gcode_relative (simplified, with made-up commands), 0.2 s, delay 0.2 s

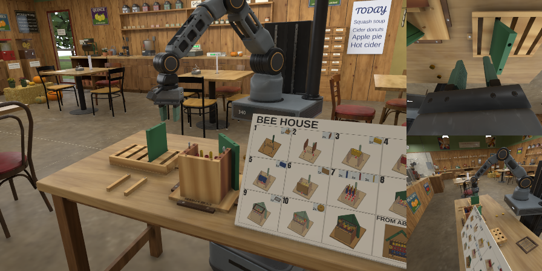R 520 -144 200, 0 1 -100, 40 -92 -1, 36. Base. Camera 1210 562 468, -74 -59 -33, -62 78 -3

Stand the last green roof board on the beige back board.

G91 G1 X0.9 Y-19.7 Z-4.5 A0.5 B0.2 C-2.4 S35.5
